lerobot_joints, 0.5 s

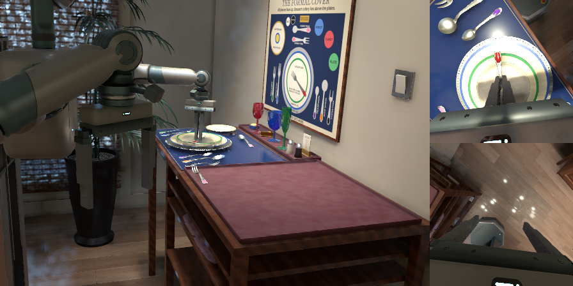R joints 108 105 -79 130 -74 115 -102, 274 -550 222, 0 0 -100, -77 -64 0, 128. L joints 77 68 -78 84 92 -90 -97, 579 542 45, -5 -11 -99, -93 38 0, 7. Torso joints 655. Base. Camera 305 -1357 532, 17 95 -26, 98 -17 4
{"right_j1.pos": 108.1, "right_j2.pos": 105.3, "right_j3.pos": -78.6, "right_j4.pos": 129.7, "right_j5.pos": -74.3, "right_j6.pos": 115.0, "right_j7.pos": -102.5, "right_grip.pos": 100, "left_j1.pos": 76.6, "left_j2.pos": 68.3, "left_j3.pos": -78.1, "left_j4.pos": 83.5, "left_j5.pos": 92.1, "left_j6.pos": -89.7, "left_j7.pos": -97.4, "left_grip.pos": 6, "t1.pos": 654.8, "forward.pos": 0.0, "left.pos": 0.0, "turn_left.pos": 0.0}

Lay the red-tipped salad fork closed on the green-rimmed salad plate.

{"right_j1.pos": 108.1, "right_j2.pos": 105.3, "right_j3.pos": -78.6, "right_j4.pos": 129.7, "right_j5.pos": -74.3, "right_j6.pos": 115.0, "right_j7.pos": -102.5, "right_grip.pos": 100, "left_j1.pos": 76.6, "left_j2.pos": 68.2, "left_j3.pos": -78.1, "left_j4.pos": 83.5, "left_j5.pos": 92.1, "left_j6.pos": -89.8, "left_j7.pos": -97.4, "left_grip.pos": 22, "t1.pos": 654.8, "forward.pos": 0.1, "left.pos": 0.1, "turn_left.pos": 0.0}
